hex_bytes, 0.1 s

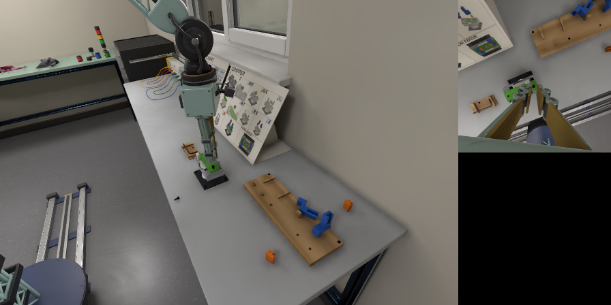R -91 424 585, 0 100 0, -7 0 -100, 14. Base. Camera 557, -5 58 81, 100 8 0

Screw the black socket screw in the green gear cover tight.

80080980580180065DEC0800800800
